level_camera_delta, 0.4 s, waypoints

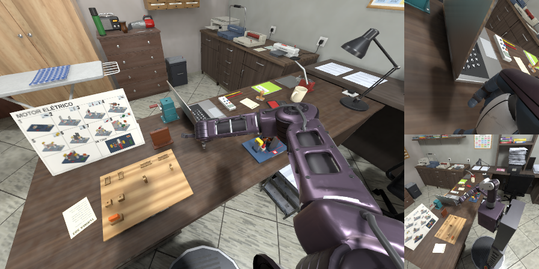R 14 521 445, 0 100 0, 20 0 98, 20, tips 12 17 104, 13 63 106, 5 37 62, -8 34 55, -18 33 50. Base. Head -13 46. Camera 612, 0 72 69, 100 0 0

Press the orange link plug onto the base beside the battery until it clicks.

R500499499500500500499t500500500i500500500m500500500r500500499l500500500 B395518580
